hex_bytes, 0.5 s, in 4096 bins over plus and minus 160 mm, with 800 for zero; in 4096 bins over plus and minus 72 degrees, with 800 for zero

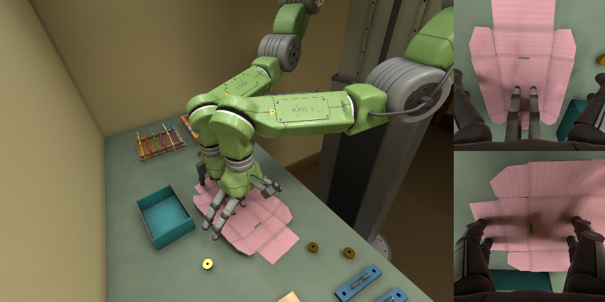R -77 478 455, 0 100 -1, 62 0 -79, 126, tips 18 -75 146, 18 74 147, -18 74 147, -18 -74 146. L -12 448 359, 0 100 0, -79 -1 -62, 126, tips 18 100 127, 18 -102 129, -18 -102 129, -18 102 129. Base. Camera 491, -7 59 80, 99 13 0

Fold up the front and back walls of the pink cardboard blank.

80080080080080080011780080080080080080080080080080080080080179B9B67F87FE8000008017D48248008268158008268198007DA819800800800
